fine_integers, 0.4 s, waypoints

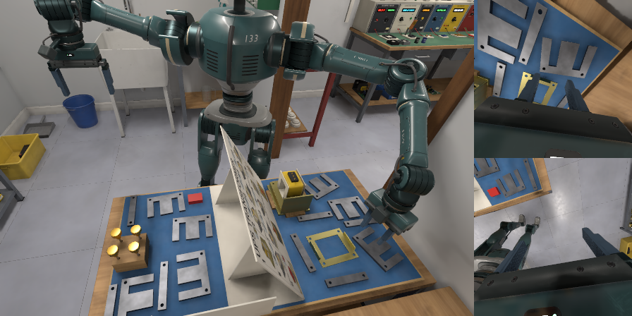R 387 -352 355, -1 0 -100, 36 -93 -1, 110. L 468 504 86, 3 -5 -100, 79 61 0, 50. Base. Camera 935 188 693, -74 -14 -66, -22 98 4
38725,-35221,35504,-30824,-5776,118,11000,46795,50432,8634,13617,27733,-407,5046,0,0,0

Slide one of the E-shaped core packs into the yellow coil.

38718,-35200,35521,-30825,-5782,125,11000,47473,53589,4599,12784,28650,101,5046,-11,-13,0
